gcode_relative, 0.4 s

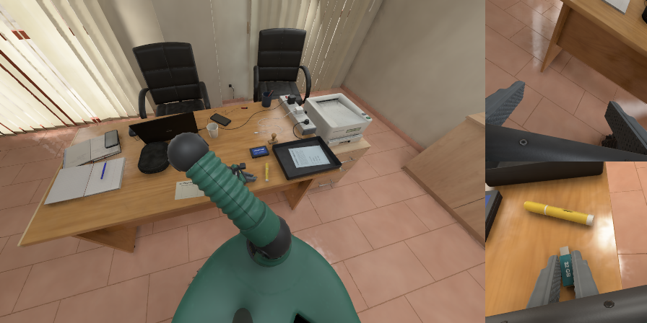R 271 -484 17, -36 -61 -71, -86 51 0, 17. L 332 502 191, 63 -42 -66, -42 -89 17, 110. Base. Head -58 53. Camera 71 -60 772, 32 -52 -79, -85 -53 0

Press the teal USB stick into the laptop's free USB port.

T1 G91 G1 X-0.3 Y-1.1 Z11.8 A0.0 B0.0 C0.0 S0.0
